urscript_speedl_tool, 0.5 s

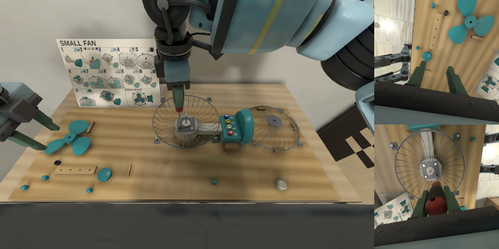R -23 259 275, 1 100 1, 12 0 -99, 33. L -352 289 169, 0 100 -1, 1 1 100, 46. Base. Head 0 55. Camera 515, 0 82 58, 100 0 0

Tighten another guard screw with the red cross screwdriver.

speedl(in_tool([0.001, 0.004, 0.000, -0.02, 0.00, 2.17]), a=5) # right
rq_move(255) # right
speedl(in_tool([0.000, 0.000, 0.000, 0.00, 0.00, 0.00]), a=5) # left
rq_move(149) # left
set_base([0.000, 0.000, 0.000])
set_head([0.00, 0.00])
